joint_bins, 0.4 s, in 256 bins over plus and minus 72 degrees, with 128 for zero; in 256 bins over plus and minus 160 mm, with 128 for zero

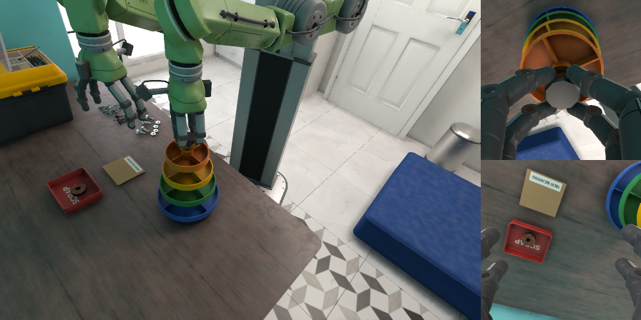R joints 2 8 52 54 119 149 26, 562 -214 256, 0 0 -100, -2 100 0, 113, tips 19 -65 146, 18 65 147, -18 65 146, -18 -65 147. L joints -25 13 61 28 133 130 -157, 550 -19 252, 0 0 -100, -71 -71 0, 8, tips 20 12 145, 18 -12 145, -18 -11 145, -18 14 145. Torso joints 806. Base. Camera 932 227 632, -69 -21 -69, -40 91 12

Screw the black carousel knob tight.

128 127 129 128 128 128 128 230 128 128 128 128 128 128 128 128 128 128 128 128 128 127 129 128 128 128 127 59 127 133 129 128 121 130 128 120 129 128 136 130 128 128 128 128
